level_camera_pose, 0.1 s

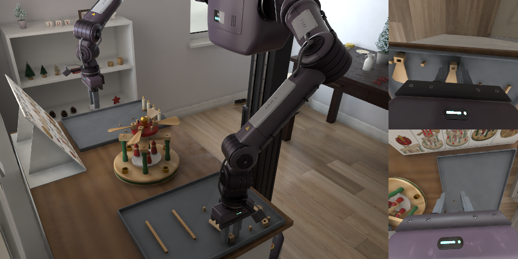R -383 577 1198, 0 100 0, -55 0 83, 34. L 116 725 663, 0 100 0, -85 0 -53, 29. Base. Camera 747, 1 50 87, 100 -2 0
R404644549500600500445500583034 L529681416500600500415500447029 B500500500

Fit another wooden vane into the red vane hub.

R404644550 L529682416500600500415500447029
